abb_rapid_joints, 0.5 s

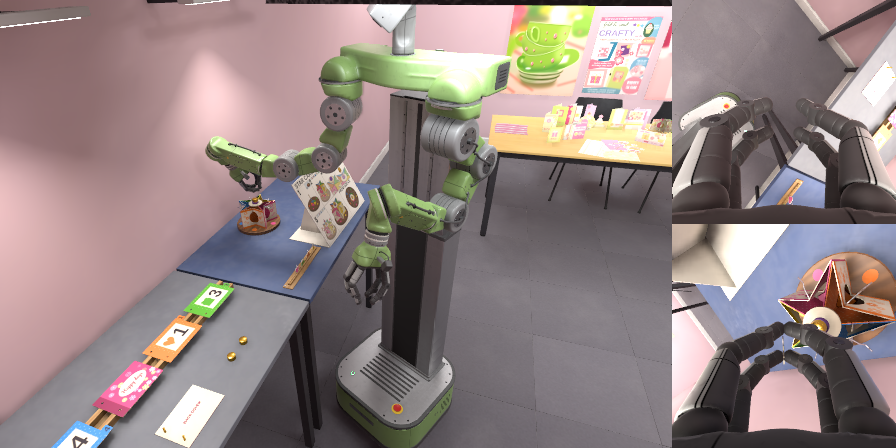R joints 65 17 41 45 79 156 46, 159 -663 194, -55 2 -83, 82 -18 -55, 0, tips 18 -6 146, 18 7 146, -18 6 147, -18 -8 147. L joints -3 -52 76 99 129 132 -73, 408 187 247, 33 2 -95, 84 -46 28, 24, tips 19 20 147, 18 -20 146, -18 -20 146, -18 20 146. Torso joints 840. Base. Camera 984 717 952, -58 -62 -53, -71 70 -4
T_ROB_R: MoveAbsJ [65.3,17.5,40.9,45.0,79.4,156.5,46.3], vmax, fine, tool0;
T_ROB_R: g_MoveTo 0.0;
T_ROB_R: Set_thumb [18.4,-5.8,146.3];
T_ROB_R: Set_index [18.4,7.2,146.1];
T_ROB_R: Set_middle [-18.4,6.3,146.8];
T_ROB_R: Set_ring [-18.4,-7.8,146.5];
T_ROB_L: MoveAbsJ [-3.5,-51.6,76.4,99.1,128.9,132.5,-73.2], vmax, fine, tool0;
T_ROB_L: g_MoveTo 23.9;
T_ROB_L: Set_thumb [18.5,19.8,146.5];
T_ROB_L: Set_index [18.4,-20.0,146.1];
T_ROB_L: Set_middle [-18.4,-20.0,146.3];
T_ROB_L: Set_ring [-18.4,19.6,146.2];
Set_torso [840.1];
Set_base [0.0,0.0,0.0];

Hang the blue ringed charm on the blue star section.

T_ROB_R: MoveAbsJ [66.6,25.0,32.6,49.9,96.9,151.3,61.9], vmax, fine, tool0;
T_ROB_R: Set_thumb [18.3,-3.5,145.5];
T_ROB_R: Set_index [18.4,4.0,144.4];
T_ROB_R: Set_middle [-18.4,1.9,144.9];
T_ROB_R: Set_ring [-18.4,-3.5,144.7];
T_ROB_L: MoveAbsJ [-3.6,-51.7,76.8,99.0,128.6,132.8,-73.4], vmax, fine, tool0;
T_ROB_L: g_MoveTo 24.4;
T_ROB_L: Set_thumb [18.5,20.1,146.6];
T_ROB_L: Set_index [18.4,-20.3,146.2];
T_ROB_L: Set_middle [-18.4,-20.3,146.4];
T_ROB_L: Set_ring [-18.4,20.0,146.3];
Set_torso [838.5];
Set_base [0.0,0.2,0.0];
